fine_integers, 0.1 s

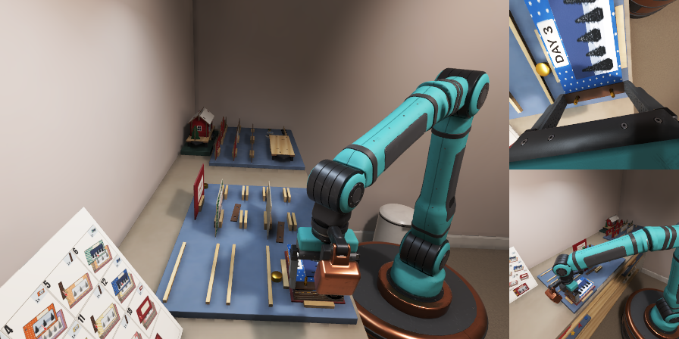R 457 -534 63, 0 0 -100, 9 100 0, 104. Base. Camera 969 -741 532, -92 10 -38, 9 99 5
45693,-53445,6319,1343,31363,32,10434,0,0,0

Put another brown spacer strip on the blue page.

45684,-53454,6012,1340,31358,24,9912,-9,-6,3
